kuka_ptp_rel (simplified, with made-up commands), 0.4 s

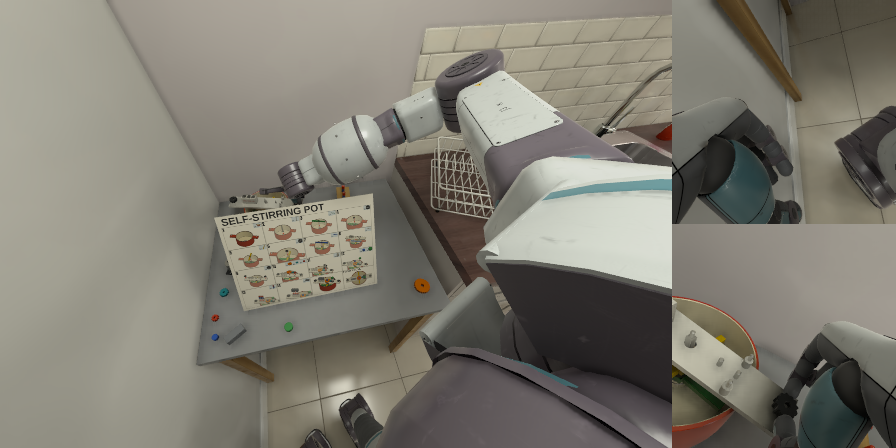R joints 96 49 -119 105 35 -68 111, 690 -298 889, 4 -3 -100, 84 -53 4, 9, tips 24 36 133, 26 77 135, 9 54 83. L joints -37 18 -9 114 2 -55 19, 80 221 561, -45 -1 -89, -89 0 45, 30, tips 21 -33 153, 30 -83 154, 6 -83 155. Torso joints 557. Base. Head -36 51. Camera 105 -45 1532, 51 -37 -78, -59 -81 0

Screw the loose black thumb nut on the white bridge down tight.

R: GRIP(6.6)
R: SET_thumb({thumb_x -0.3, thumb_y -1.7, thumb_z 0.3})
R: SET_index({index_x -0.4, index_y 2.5, index_z 0.3})
R: SET_middle({middle_x 0.0, middle_y 2.0, middle_z -1.1})
L: GRIP(29.8)
